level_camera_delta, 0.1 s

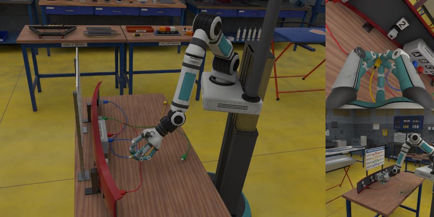R -72 815 996, -70 66 -27, -14 24 96, 18, tips 0 -18 143, 13 -4 141, 9 12 141, -7 18 143, -16 -10 143. Base. Camera 910, 3 50 87, 100 -7 0

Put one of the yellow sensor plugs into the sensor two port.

R461508491500511501496t500500499i500500500m501501500r499494498l503506498 B500500500
